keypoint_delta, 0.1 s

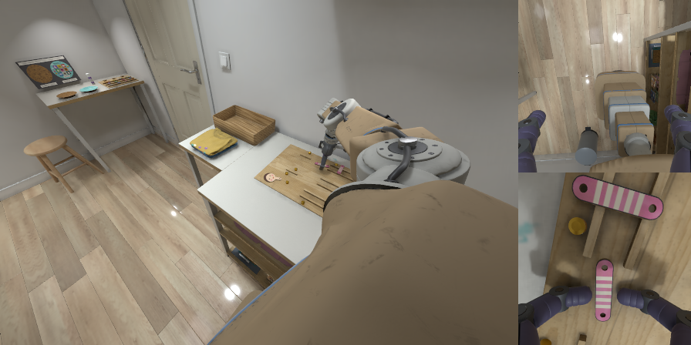R 309 579 623, 0 100 0, -39 0 -92, 24, tips 0 -20 130, 0 20 130. L -373 175 41, 0 100 0, 64 0 77, 126, tips 0 75 146, 0 -74 147. Base. Head -50 45. Camera 584, 0 71 70, 100 0 0

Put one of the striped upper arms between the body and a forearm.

R500500500499501496502501504t500503500i500498500 L500500500 B500500500 E501500
